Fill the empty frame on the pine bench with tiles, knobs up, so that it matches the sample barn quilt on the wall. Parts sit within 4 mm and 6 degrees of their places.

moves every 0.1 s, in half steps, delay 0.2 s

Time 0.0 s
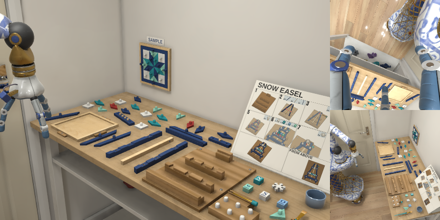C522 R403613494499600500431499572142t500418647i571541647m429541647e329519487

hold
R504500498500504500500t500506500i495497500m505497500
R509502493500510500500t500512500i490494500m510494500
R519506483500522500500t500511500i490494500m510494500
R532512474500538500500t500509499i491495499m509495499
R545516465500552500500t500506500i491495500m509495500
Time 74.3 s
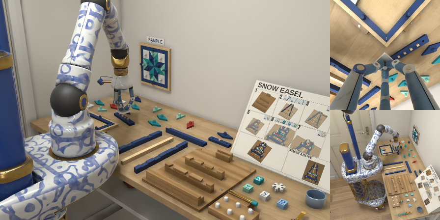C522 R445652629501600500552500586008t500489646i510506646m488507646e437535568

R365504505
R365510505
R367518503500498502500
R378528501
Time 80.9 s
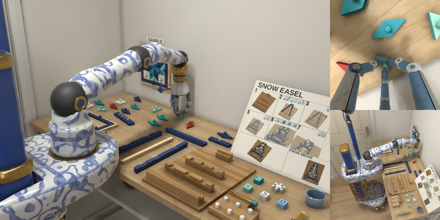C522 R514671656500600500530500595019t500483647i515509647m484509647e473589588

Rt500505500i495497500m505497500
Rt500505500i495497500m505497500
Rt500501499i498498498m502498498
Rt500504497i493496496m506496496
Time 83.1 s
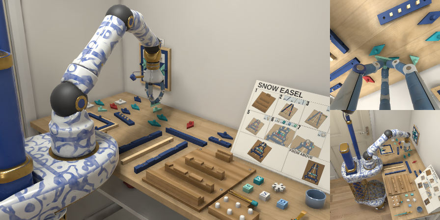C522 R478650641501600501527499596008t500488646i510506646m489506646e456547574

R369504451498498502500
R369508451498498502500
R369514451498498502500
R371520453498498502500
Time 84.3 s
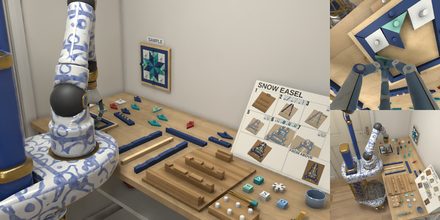C522 R420665618500600500524500597008t500488646i510506646m489506646e430536571

Ri493495496
hold
R500500500
R500502500
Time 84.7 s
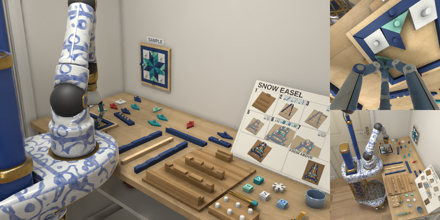C522 R420666618500600500524500597008t500488646i510506646m489506646e430537572

R502504498
R502508498
R500510500
R500512500
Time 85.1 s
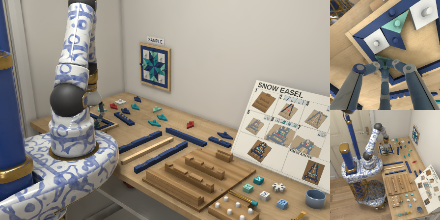C522 R421667618500600500524500597008t500488646i510506646m489506646e430538572

R502512498
R502510496
hold
hold
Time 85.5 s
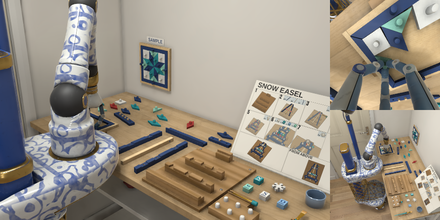C522 R421670618500600500524500597008t500488646i510506646m489506646e430539574

Rt500505498i494496497m507496497
R500502500t500502499i497498499m503498499
Rt500499500i501500500m499500500
Rt500499500i501500500m499501500
Rt500498500i502501500m498501500
R500498500t500498500i502501500m498501500
R500486500t500495500i505503500m496503500
R504470500t500490500i509505500m491505500
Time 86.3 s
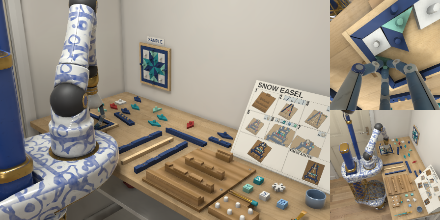C522 R421670618500600500524500597012t500486646i512507647m488507647e430539574

R522450498500502502500m493504500
R549436493500506502500i505503500
R587438490500510500500
R615450488500512500500
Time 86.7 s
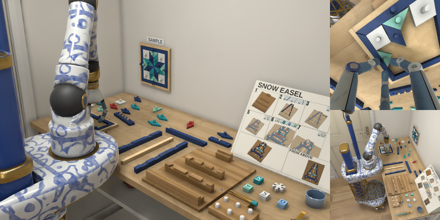C522 R424662617499600500525500597029t500477646i520511646m481511646e431536570

R633466487500514500500
R637474488500516500500
R637482486498516498500
R637486486498516498500
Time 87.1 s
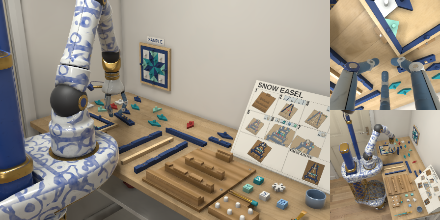C522 R451652615499600501535500594031t500476646i521512646m480512647e443531559

R639490486498516498500
R639492486500516498500
R637496484500516498500
R637500484500516498500
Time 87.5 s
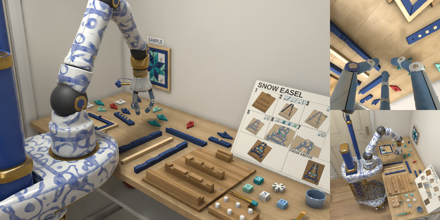C522 R480650613499600500546501589032t500476646i521512646m480512647e453534558

R637502486500516498500
R637504486500516498500
R637508486500516498500
R637512486500516498500
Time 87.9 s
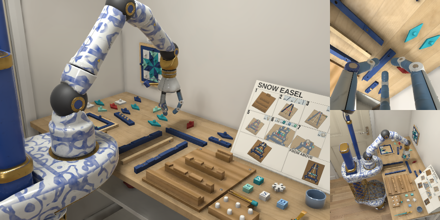C522 R508650610499600500556501583032t500476646i521512646m480512647e466541559

R635516487500516498500
R633520487502516498500
R627526487502514498500
R619530488500514498500
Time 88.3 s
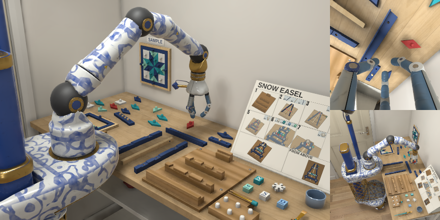C522 R537653607498600500565501576032t500476646i521512646m480512647e481556561

R595536491500512498500
R569538495500508496500
R540532499
R520526501502502498500
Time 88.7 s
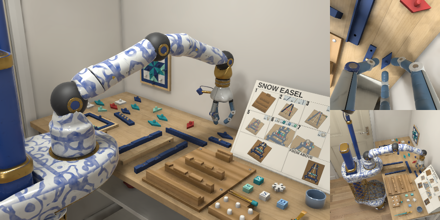C522 R557660605498600500571502570032t500476646i521512646m480512647e493576562

hold
hold
R500500502500500498500
hold
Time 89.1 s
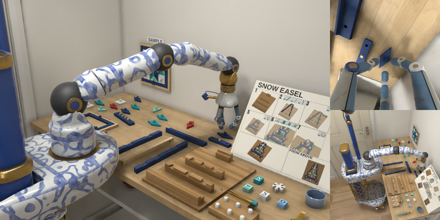C522 R560663605499600500572501570032t500476646i521512646m480512647e494581562

R500502500t500502500i498499500m502499500
R500512500t500504500i496498500m504498500
R500526498498500498500t500504500i496498500m504498500
R502534498t500504500i496498500m504497500
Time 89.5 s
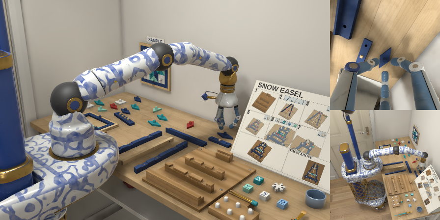C522 R560664605499600500572500570028t500478646i519511647m481511647e494581562

R500532500t500504500i496498500m504497500
R500524500t500504500i496498500m504497500
R500514500t500504500i496497500m505498500
Rt500504500i496497500m505498500
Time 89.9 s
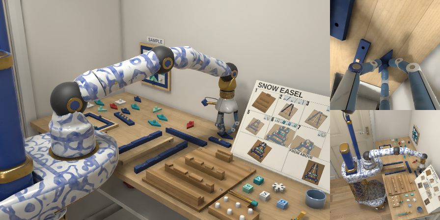C522 R560671605500600499572500570017t500483646i515509647m486508647e495584563

Rt500504500i496497500m505497500
Rt500504500i495498500m505497500
Rt500501500i498499499m502498499
Rt500504498i494497496m506496496
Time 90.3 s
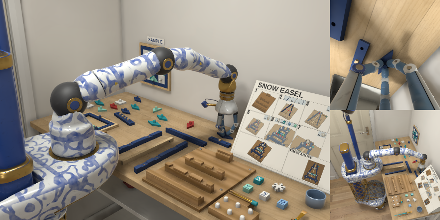C522 R560671605500600500572500570010t500487647i512506647m489506647e495584563

Rt500506496i491495494m509495494
hold
Ri492496496
hold
hold
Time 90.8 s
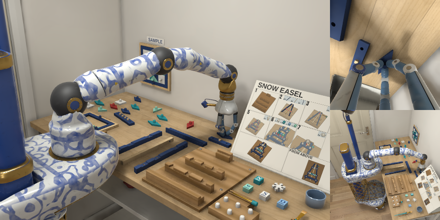C522 R560672605500600499572500570008t500487646i511506646m490505647e495584563

R500486500
R500468500
R494444500
R482430503
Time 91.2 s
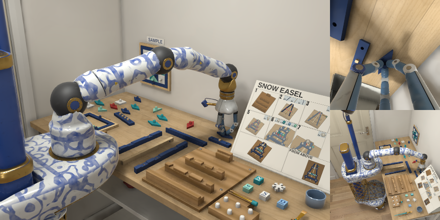C522 R560670605500600500572500570008t500487646i511506646m490505647e495584563

R447428508500496500500
R409436516500492500500
R382450520500490500500
R370462521500490502500
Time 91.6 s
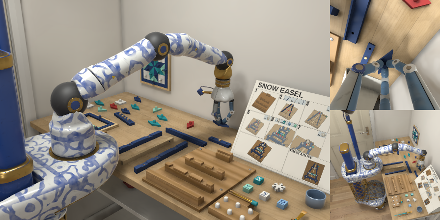C522 R553657606501600500570500571008t500487646i511506646m490505647e491572562

R366474521498490502500
R364480523498490502500
R362486522500490502500
R362488522500488502500
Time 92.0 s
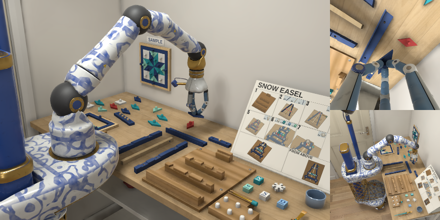C522 R523649611502600500564499577008t500487646i511506646m491505647e471546561

R362492522498488502500
R362496524498490504500
R362500524500490504500
R362502524500488502500
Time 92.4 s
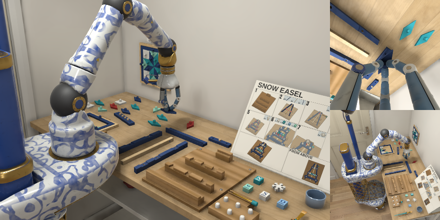C522 R498647614502600500559499581008t500487646i511506646m491505647e460538560

R362504522500488502500
R362506522500490502500
R364510523500490502500
R362516522498488502500
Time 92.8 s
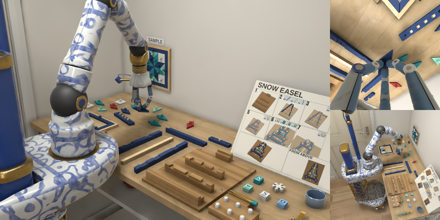C522 R469648619501600500552499585008t500487646i511506646m491505647e448533560

R364522523500488502500
R366526523500490502500
R374534519500490500500
R388542518500490500500
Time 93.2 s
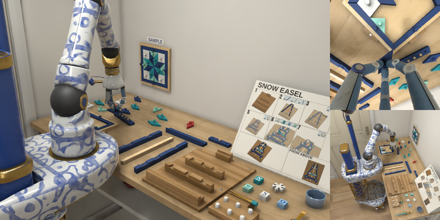C522 R441651623501600500545500589008t500487646i511506646m491505647e438533563

R419552512
R451556509502496502500
R480546503e500524530
R494530500
